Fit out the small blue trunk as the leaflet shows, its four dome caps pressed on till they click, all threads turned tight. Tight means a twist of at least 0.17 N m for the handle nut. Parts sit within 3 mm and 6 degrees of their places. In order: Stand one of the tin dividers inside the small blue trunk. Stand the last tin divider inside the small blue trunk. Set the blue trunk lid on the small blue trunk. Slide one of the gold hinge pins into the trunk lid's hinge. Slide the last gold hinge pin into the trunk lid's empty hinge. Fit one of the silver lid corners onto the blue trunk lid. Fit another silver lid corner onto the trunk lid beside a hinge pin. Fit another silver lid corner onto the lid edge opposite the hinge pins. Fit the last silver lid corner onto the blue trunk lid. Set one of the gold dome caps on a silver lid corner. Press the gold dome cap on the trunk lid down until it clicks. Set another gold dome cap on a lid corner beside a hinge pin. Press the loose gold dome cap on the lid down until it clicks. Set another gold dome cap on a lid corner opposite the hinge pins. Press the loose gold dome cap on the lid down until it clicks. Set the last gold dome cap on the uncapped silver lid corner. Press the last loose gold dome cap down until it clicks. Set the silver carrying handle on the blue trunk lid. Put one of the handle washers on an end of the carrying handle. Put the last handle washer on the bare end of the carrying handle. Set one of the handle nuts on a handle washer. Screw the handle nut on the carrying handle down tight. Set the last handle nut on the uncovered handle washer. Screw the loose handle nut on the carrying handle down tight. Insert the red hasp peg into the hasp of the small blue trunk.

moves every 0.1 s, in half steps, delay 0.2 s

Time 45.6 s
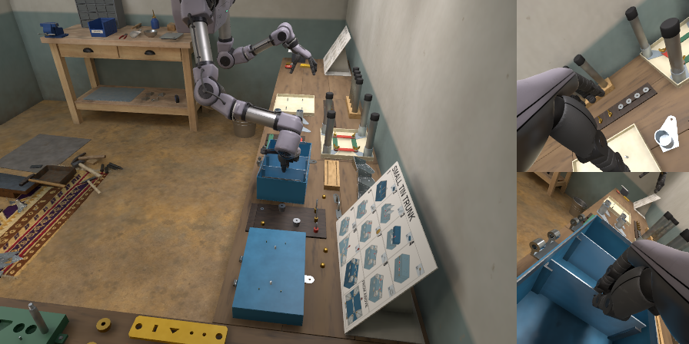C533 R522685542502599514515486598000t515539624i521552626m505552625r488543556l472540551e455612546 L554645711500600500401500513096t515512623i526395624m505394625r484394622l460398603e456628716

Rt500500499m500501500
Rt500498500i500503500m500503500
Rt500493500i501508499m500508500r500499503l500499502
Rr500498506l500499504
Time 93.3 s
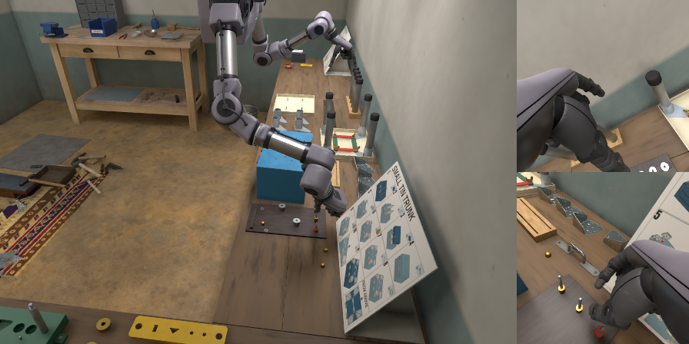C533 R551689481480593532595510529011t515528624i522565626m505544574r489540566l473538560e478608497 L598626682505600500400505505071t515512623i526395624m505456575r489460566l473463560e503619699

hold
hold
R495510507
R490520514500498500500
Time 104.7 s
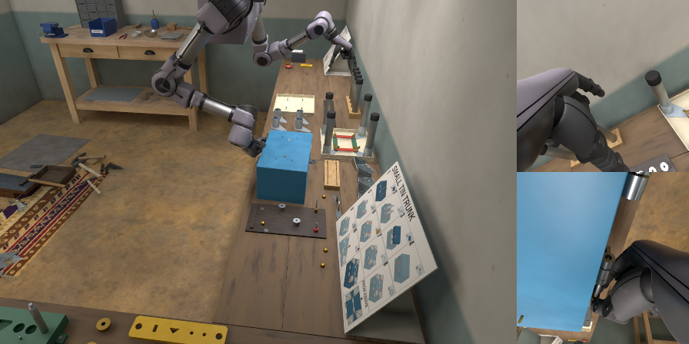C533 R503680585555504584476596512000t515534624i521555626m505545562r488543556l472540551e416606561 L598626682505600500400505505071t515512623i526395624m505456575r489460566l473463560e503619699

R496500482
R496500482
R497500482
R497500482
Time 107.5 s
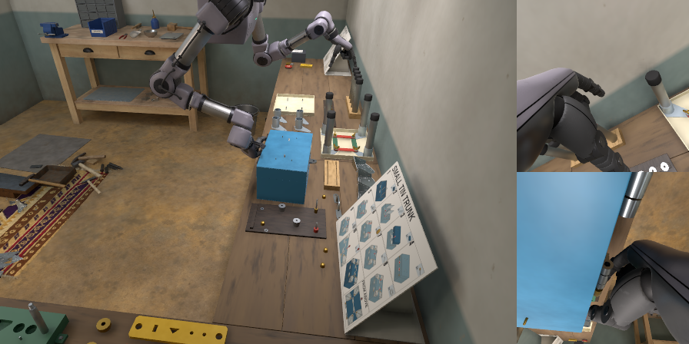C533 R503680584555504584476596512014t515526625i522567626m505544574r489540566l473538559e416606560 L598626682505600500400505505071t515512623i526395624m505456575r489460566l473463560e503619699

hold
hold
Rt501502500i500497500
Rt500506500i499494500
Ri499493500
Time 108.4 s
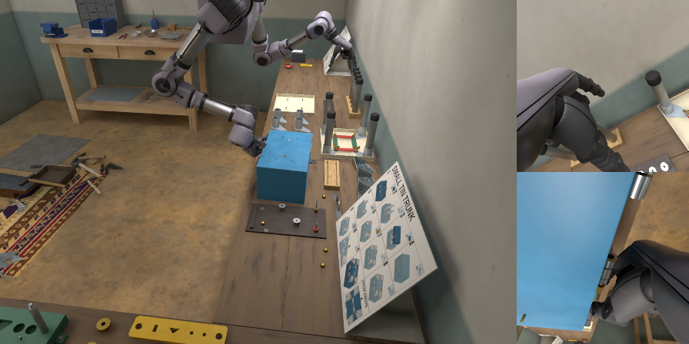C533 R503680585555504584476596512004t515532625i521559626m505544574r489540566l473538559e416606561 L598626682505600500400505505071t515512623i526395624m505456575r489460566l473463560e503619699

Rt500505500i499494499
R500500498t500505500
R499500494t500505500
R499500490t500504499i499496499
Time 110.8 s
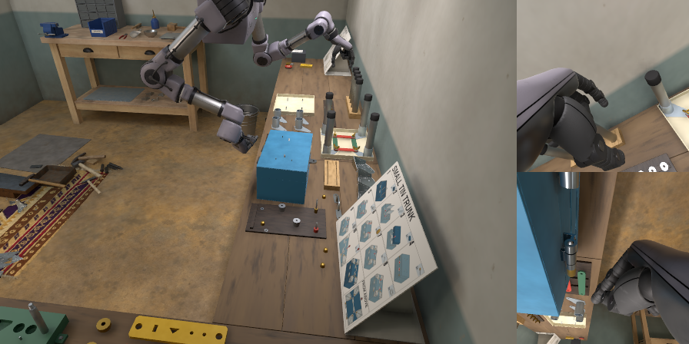C533 R492675585555504584475596512000t510551621i520541622m505544565r488542558l473539553e408597560 L598626682505600500400505505039t515493624i523420626m505456575r489460566l473463560e503619699

Rt504493502i501508503m500500505r500499504l500499503 Lt500491500
Rm500500504r500499504l500499503 Lt500492500i500505500
Rt503494502m500500504l500500503 Lt500491500i500503500
Rr500500502l500500502 Lt500498500i500505499m500500499l500499499
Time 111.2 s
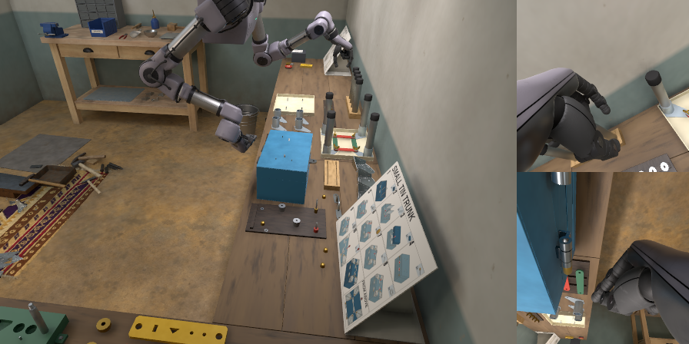C533 R492674585555504584476596512000t510548621i520543623m505544571r489541563l473538556e408597560 L598626682505600500400505505021t515480624i522432626m505456575r489460566l473463560e503619699

Rt503495502 Lt501488497i499516495m500500497r500500498l500500498 B500499500
Rt502495502 Lt500499500i500500501m500500499r500500501l500499500 B499495500
Lt500498500i500499501m500500501r500500501 B499488500
Rt502494502 Lt499502501i501492502l500500501 B498480500
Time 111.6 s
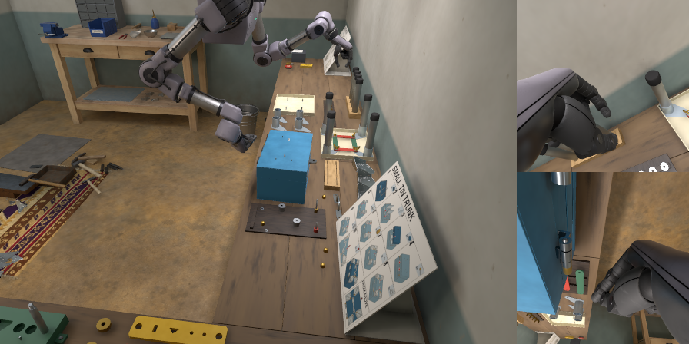C533 R492675585555504584476596512000t510548621i520543623m505543574r489540565l473538559e407597559 L598626682505600500400505505006t516471623i521443623m505456573r489460565l473463559e503619699

B498472500
Rt501494501 B497465500
B496458501
Rt501495501 B496452501
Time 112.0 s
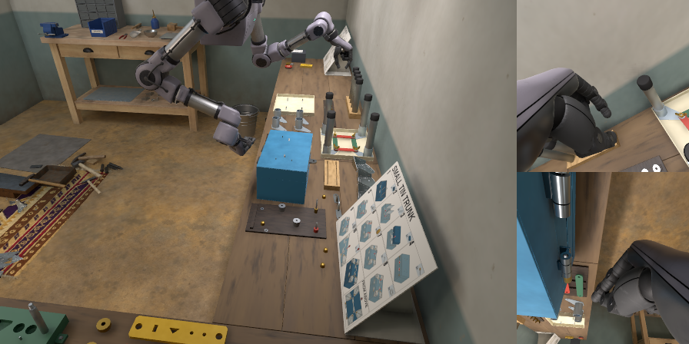C533 R490675576555504584476596512000t510548621i520543623m505543574r489540565l473538559e405597548 L596626673505600500400505505011t515472624i522436625m505456574r489460566l473462560e500619687

Rt501497501i500505502m500500499r500500499l500500499 B495447500
Rm500500498r500500498l500500498 B495443500
Rt501497501m500500497r500500497 B495438501
Rm500500497l500501498 B494433501
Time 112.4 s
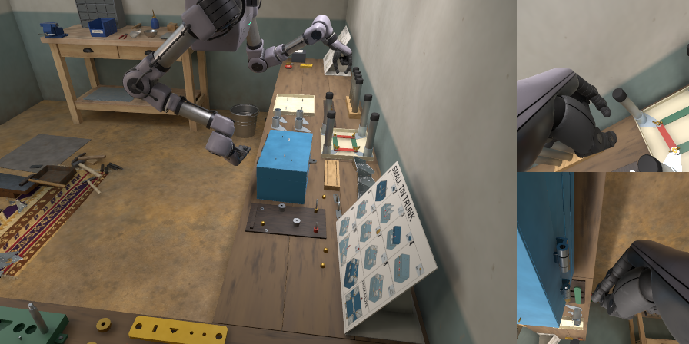C533 R485674554555504584476596512000t509548620i520543623m505543573r489540565l473538558e400597525 L591626651505600499400505505011t515472624i522435625m505456574r489460566l473462560e495619665

B494432500
Rt500497501r500500499 B494431500
Rm500500499l500500499 B494429500
Rr500501499 B494431501
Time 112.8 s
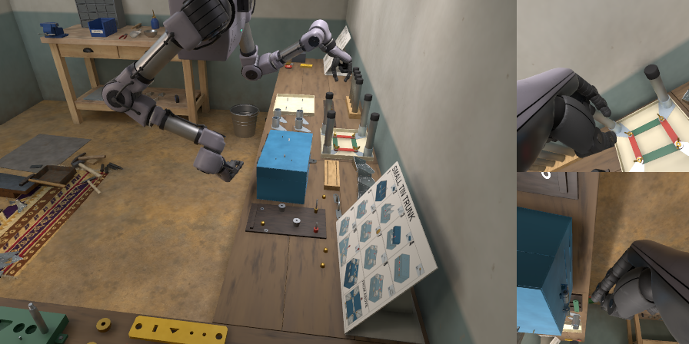C533 R478675526555503584475596512000t509548620i520543623m505544570r489540562l473539556e393597496 L585626623505600500400505504011t515472624i522435625m505456574r489460566l473462560e488619636

Rm500500499 B494430501
B494431501
B494434500
B495439500
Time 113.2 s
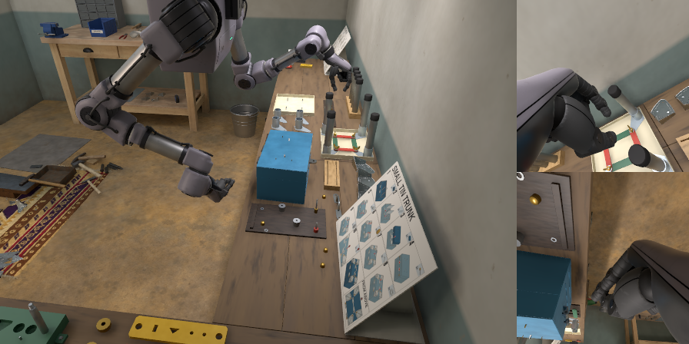C533 R472674496554504584475596512000t509548620i520545624m505544569r488541561l473538555e387597466 L578626593505600500400505504011t515472624i522435625m505456574r489460566l473462560e481619606

B496445500
B496449501
Rr500500499 B496455501
Rm500500499 B496461500
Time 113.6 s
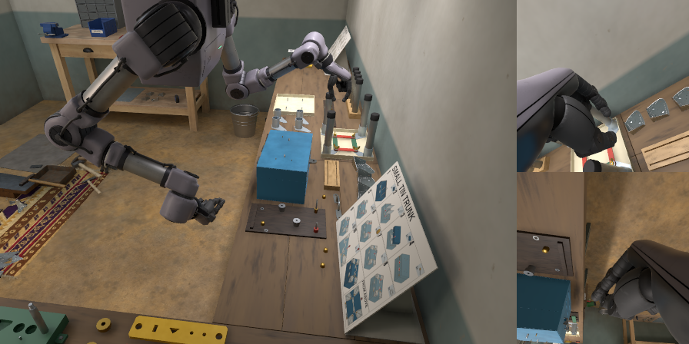C533 R466674470554504584475596512000t509547620i520545624m505544569r488541561l473538555e382597442 L572626568505600500400505504011t515472624i522435625m505456574r489460566l473462560e476619582

B497468500
B498475500
B499483500
B499492500
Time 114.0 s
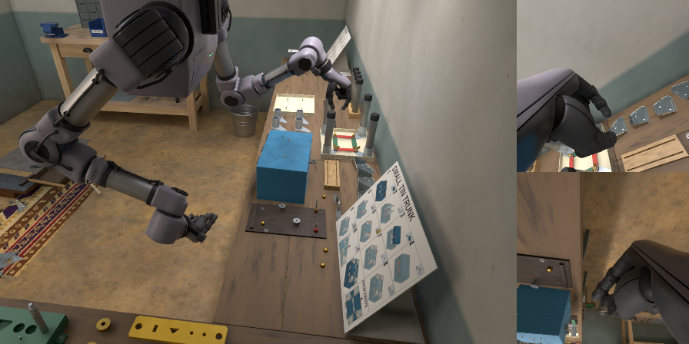C533 R463674455554504584475596512000t509547620i520545624m505544568r488541560l473538555e378597427 L569626552505600500400505504011t515472624i522435625m505456574r489460566l473462560e473619568

hold
hold
Rt500497500
hold
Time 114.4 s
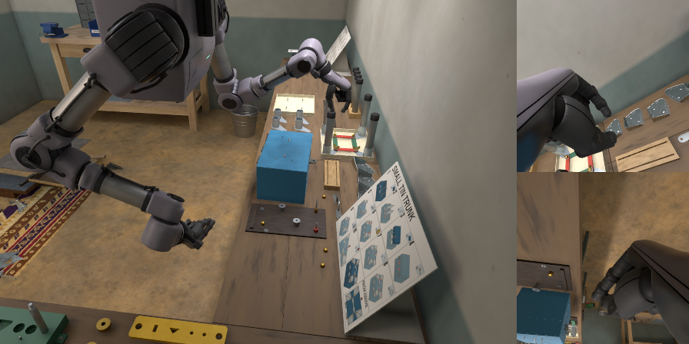C533 R462674452554504584475596512000t509547620i520545624m505544568r488541560l473538555e378597425 L568626549505600500400505504011t515472624i522435625m505456574r489460566l473462560e472619566

hold
hold
L498520484497510504500
Rt501499501 L494542469495522509500
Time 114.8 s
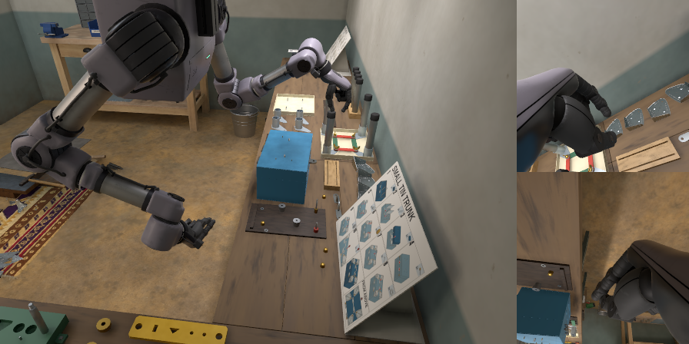C533 R462674452554504584475596512000t508546620i520546624m505544568r488541560l473538555e378597425 L568626549505600500400505504011t515472624i522435625m505456574r489460566l473462560e472619566

L491562451492532513500
L490576441490540517500
L489580435488544518500
L489584433486546518500
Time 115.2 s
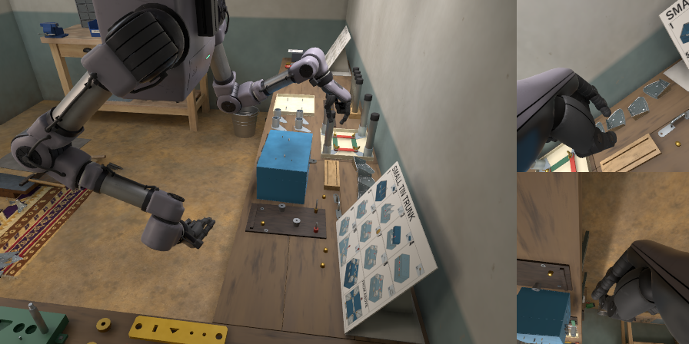C533 R462674452554504584475596512000t508546620i520547625m505544568r488541560l473538555e378597425 L566638540494600494404496526011t515472624i522435625m505456574r489460566l473462560e472622559

Ri500501500 L489582435488544518500
L491582435488544518500
L491584431488544518500
L489584433488544518500
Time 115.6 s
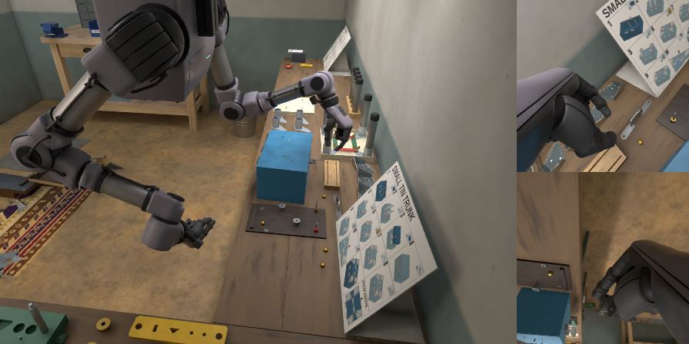C533 R462674452554504584475596512000t508546620i520547624m505544568r488541560l473538555e378597425 L563657525478597490419488557011t515472624i522435625m505456574r489460566l473462560e477625547

L489584433488544518500
Rt501500501 L491582433488544518500
L491582433488544518500
L491582435490542517500
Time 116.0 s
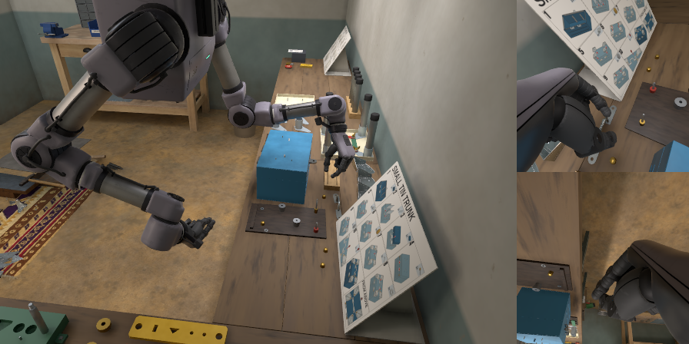C533 R462674452554504584475596512000t508546620i520547624m505544568r488541560l473538555e378597425 L560675510462592491445485582011t515472624i522435625m505456574r489460566l473462560e487623534

L491566445492536513500
Ri500500501 L493546461493526509500
Rt502499500 L496524482
L497508494500504500500
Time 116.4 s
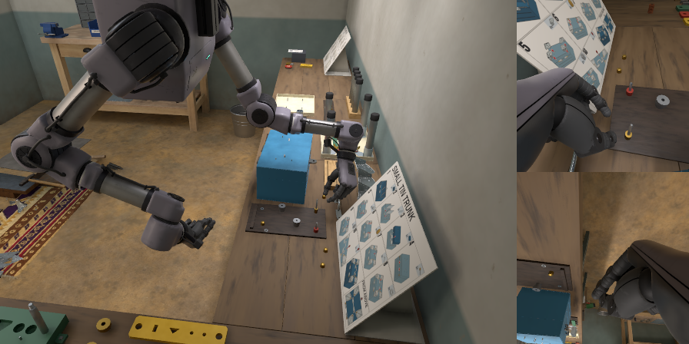C533 R462674452554504584475596512000t509547621i520548625m505544568r488541560l473538555e378597425 L558689498450587497470486594011t515472624i522435625m505456574r489460566l473462560e503616524

hold
hold
hold
Ri500501500
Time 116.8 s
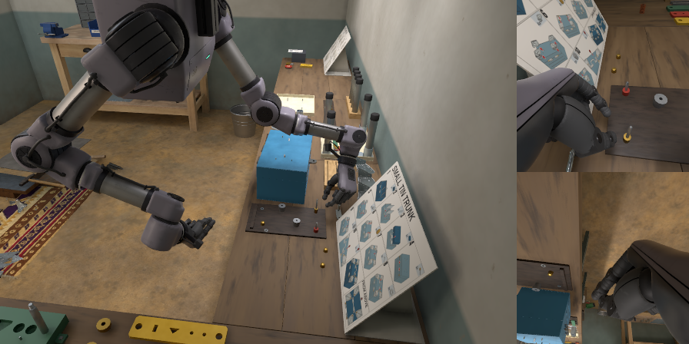C533 R462674452554504584475596512000t509545621i520546624m505544568r488541560l473538555e378597425 L557690498450587498472486595011t515472624i522435625m505456574r489460566l473462560e503616523

L500500502
Rt501500500
L500500502
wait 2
L493510505
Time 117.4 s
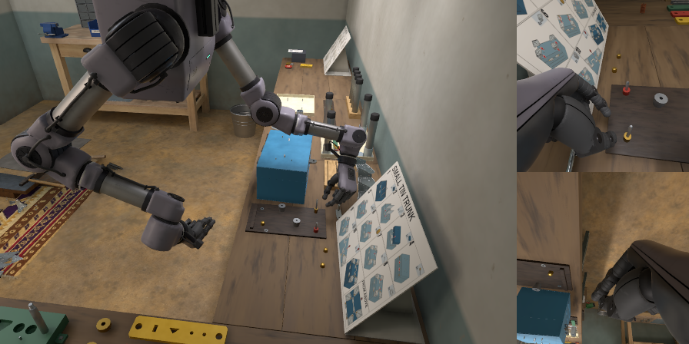C533 R462674452554504584475596512000t509545621i520545624m505544568r488541560l473538555e378597425 L557690498450587498472486595011t515472624i522435625m505456574r489460566l473462560e503616523

L485522508
L481526509
L482524504502500502500
L482526502
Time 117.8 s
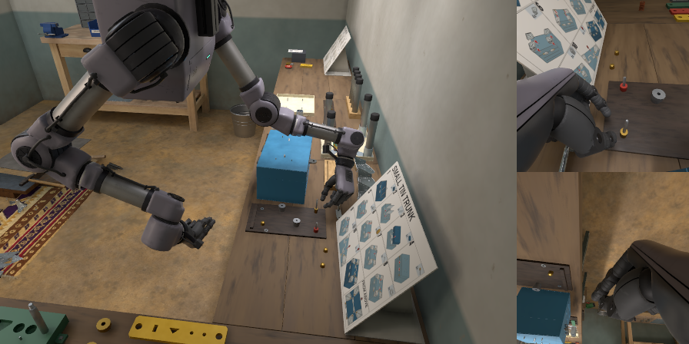C533 R462675452554504584475596512000t509545621i520545624m505544568r488541560l473538555e378597425 L555694499450587498472486595011t515472624i522435625m505456574r489460566l473462560e502616524

L484526498
L486524500
L488522500
L492514501
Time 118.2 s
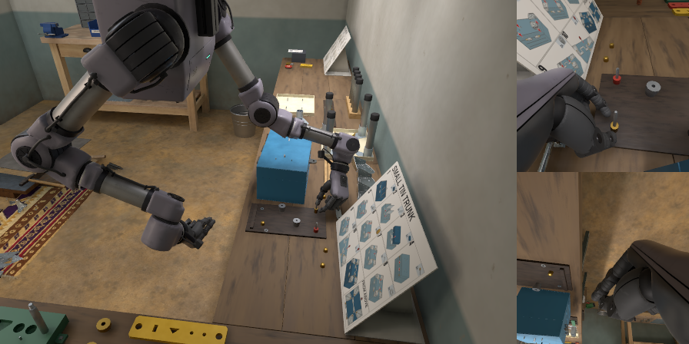C533 R462674452554504584475596512000t509545621i520545624m505544568r488541560l473538555e378597425 L551699500449586498472485595011t515472624i522435625m505456574r489460566l473462560e502617523

hold
Ri500503501
L502500500
hold
hold
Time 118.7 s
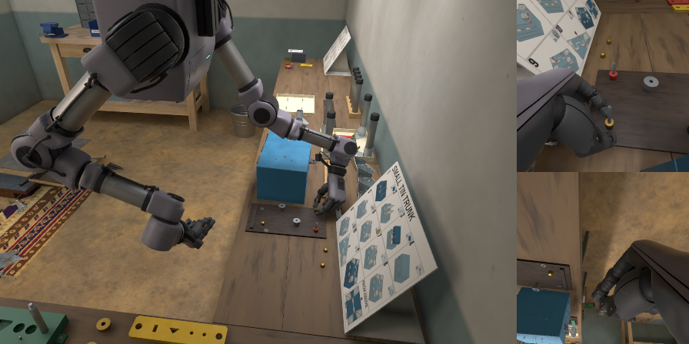C533 R462674452554504584475596512000t509545621i520545624m505544568r488541560l473538555e378597425 L550701500449586499472485595011t515472624i522435625m505456574r489460566l473462560e501617523

Rt501500500
hold
Lt500497500i500503500
Ri500503501 Lt500495500i500504500
Li500504500
Lt500496500i500504500
Lt500497500i500504500
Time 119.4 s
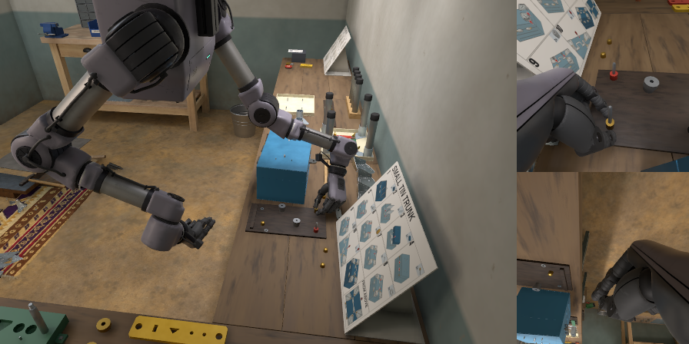C533 R462674452554504584475596512000t509545621i520546624m505544568r488541560l473538555e378597425 L550701500449586499472485595006t515468624i522438625m505456574r489460566l473462560e501617523

Lt500497500i500504500
Lt500496500i499505500
Lt500499499i500502499
Lt501495498i500506497m500500499r500500499l500500499
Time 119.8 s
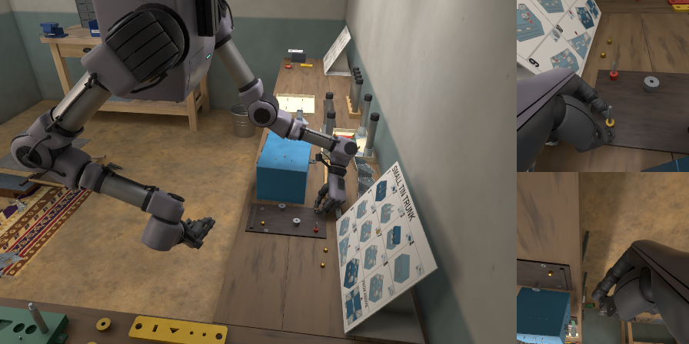C533 R462674452554504584475596512000t509545621i520546624m505544568r488541560l473538555e378597425 L550701500449586499472485595001t515466624i521442626m505456574r489460566l473462560e501617523

Lt501490497i499509496m500500497r500500497l500500497
Lt501489496i499510496
Lt502490497m500500497r500500497l500500497
Lm500500497r500500497l500500498
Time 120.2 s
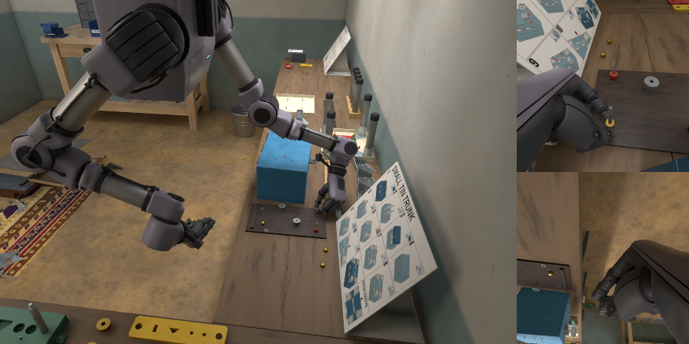C533 R462674452554504584475596512000t509545621i520546624m505544568r488541560l473538555e378597425 L550701500449586499472485595000t514464624i521443625m505456572r489459564l473462558e501617523

Lt503495499i500506498m500500497l500500498
Lt503498500i500503499m500500497r500500497l500500498
L500490500t502497499m500500497l500499498
L500474500t501496499r500499498
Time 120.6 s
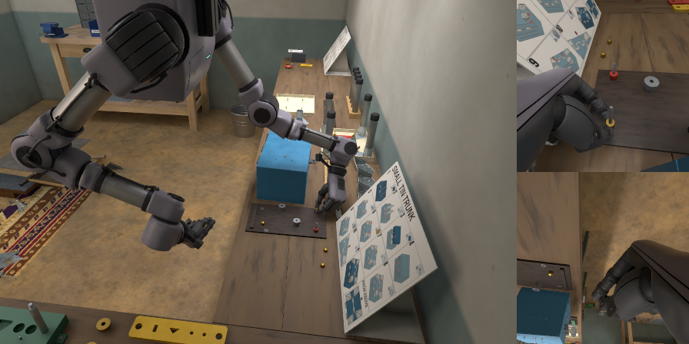C533 R462674452554504584475596512000t509545621i520546624m505544568r488541560l473538555e378597425 L550701500449586499472485595000t514464624i521443625m505456569r489459561l473462555e501617523

L500446500
L498416500500498500500i500504499r500499500l500499500
L494396501498494502500t501495499i500505499
L486390504499490506500t501494498i499506498
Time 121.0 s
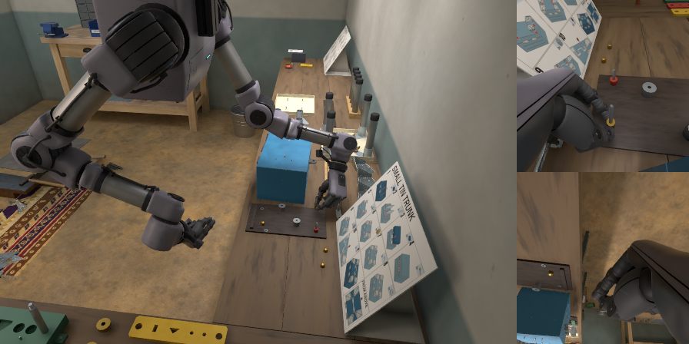C533 R462674452554504584475596512000t509545621i520546624m505544568r488541560l473538555e378597425 L551692500450587499472485595000t515465624i521443625m505456566r488459559l473462553e494621524

L481390509500484512500t501493498i499507497m500499498r500499498l500499499
L473394512500480516500t501492498i499508497l500499498
L462398515500472518500t502491497i499509496m500499498r500499498
L450404521501464524500t502490497m500500498
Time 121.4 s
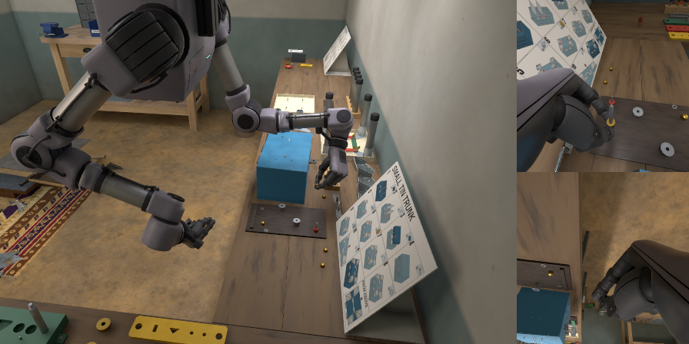C533 R462674452554504584475596512000t509545621i520546624m505544568r488541560l473538555e378597425 L547669501447584494463484592000t514464624i521444625m505456565r488458558l472460553e485624528

L439418526500458528500i499510497r500500499l500500499
L431434527498454531500m500500499
L425448528498452533500
L419460529497452537500
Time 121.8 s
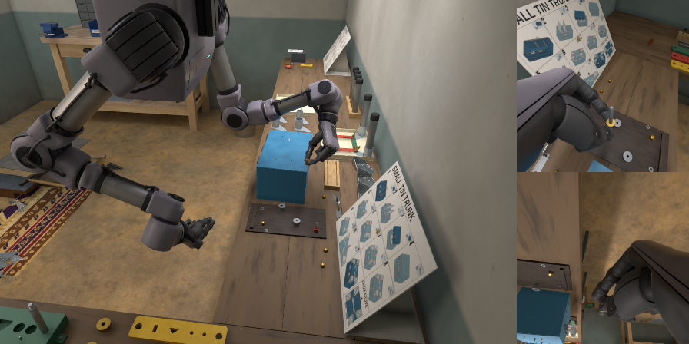C533 R462674452554504584475596512000t509545621i520546624m505544568r488541560l473538555e378597425 L536649505438575478443475578000t514464624i521444625m505455563r488457556l472460551e473626543

L421474529497454537500t501494498i500506497
L419484531497452537500t500505502i500496502m500501512r500503510l501503509
L421494531495454535500t500501502i500499502
L419500529495454537500i500500502
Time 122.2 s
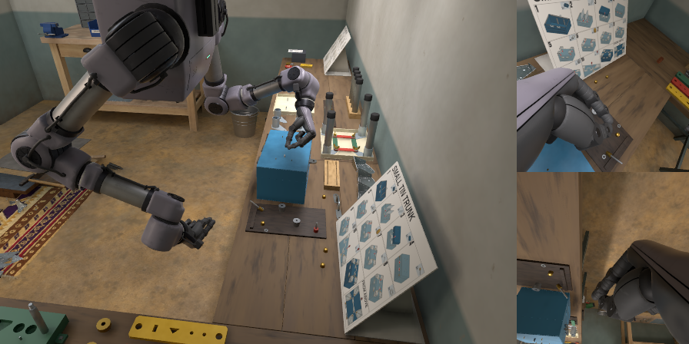C533 R462674452554504584475596512000t509545621i520546624m505544568r488541560l473538555e378597425 L518641510433559455427459555000t515459622i521450623m505455563r488458556l472460551e453617572

L423508528495454537500t500497500i500503500
L427514528495456535500t500499500
L452512519497470525500t501494498i500507497m500500499r500500499l500499499
Lt501490497i499511496m500500497r500500497l500500498
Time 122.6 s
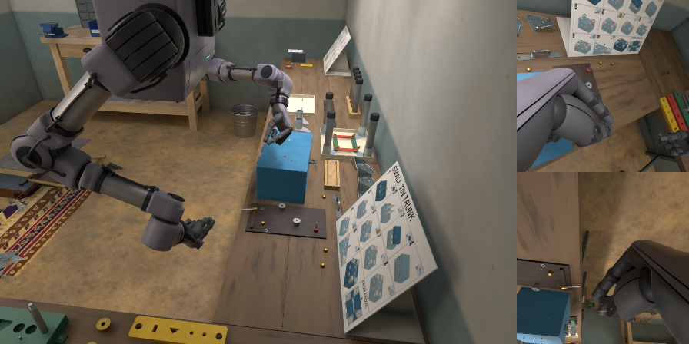C533 R462674452554504584475596512000t509545621i520546624m505544568r488541560l473538555e378597425 L501641515439540431426441531000t515460624i521448626m505456574r489460566l473463560e441589600

L500502498t501488496i499512495l500500497
Lt501496499i500504499m500500497r500500497
Lm500500497r500500497l500500498
Lt502497499i500503499m500500497l500499498
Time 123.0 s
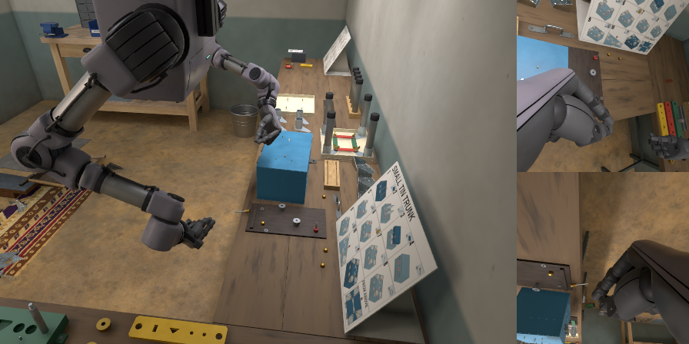C533 R462674452554504584475596512000t509545621i520546624m505544568r488541560l473538555e378597425 L497641516443535426428435525000t514459624i521451625m505456572r489460563l473463557e441584603

Lm500500497r500499498
hold
Lt501496499m500500499r500499500
Lm500500501
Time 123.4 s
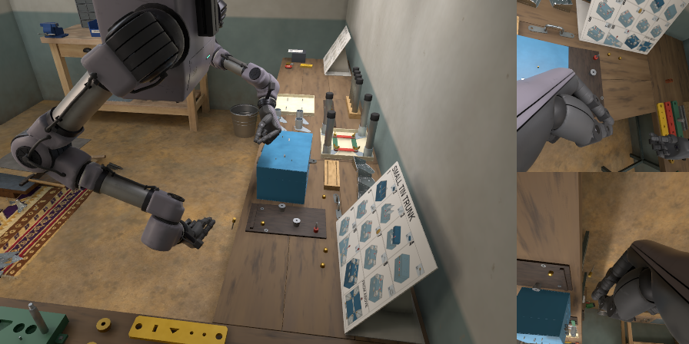C533 R462674452554504584475596512000t509545621i520546624m505544568r488541560l473538555e378597425 L497641516443535426428435525000t514460624i521451625m505456568r489460560l473462555e441584603

Lr500500501
Li500502499l500500501
Lm500500501r500500501
Lt501496499i500501500r500500501
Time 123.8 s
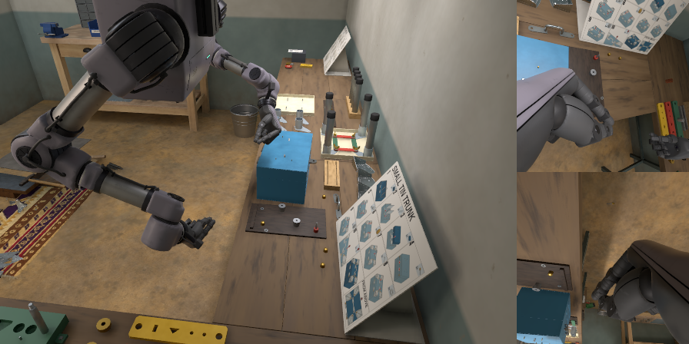C533 R462674452554504584475596512000t509545621i520546624m505544568r488541560l473538555e378597425 L497642516443535426428435525000t514460624i521451625m505456568r489459561l473462555e441584603

Lt501497499i500498500m500500502r500500502l500500501
Lm500500503r500501503l500500502
Lt501496499i500500499
Lr500500501
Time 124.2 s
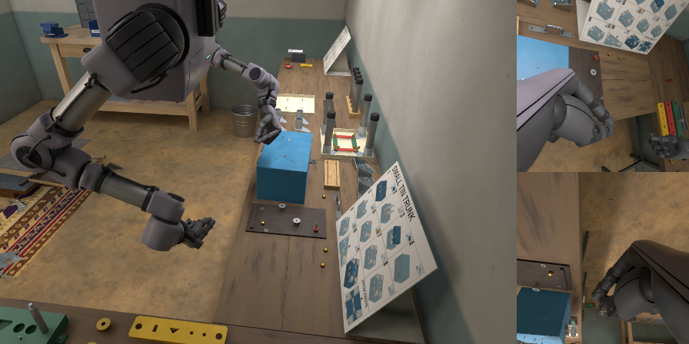C533 R462674452554504584475596512000t509545621i520546624m505544568r488541560l473538555e378597425 L497642516443535426428435525000t514460624i521451625m505456570r489459562l473462556e441584603

Lt501497499i500499500
Li500498500m500500501
Lt501497499r500500501l500501501
hold
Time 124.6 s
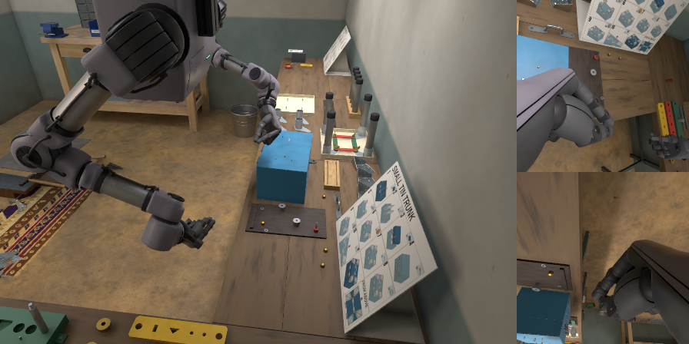C533 R462674452554504584475596512000t509545621i520546624m505544568r488541560l473538555e378597425 L497642516443535426428435525000t514461624i521452625m505456572r489460564l473462558e441584603

hold
Rt501501500
Ri500501500
hold
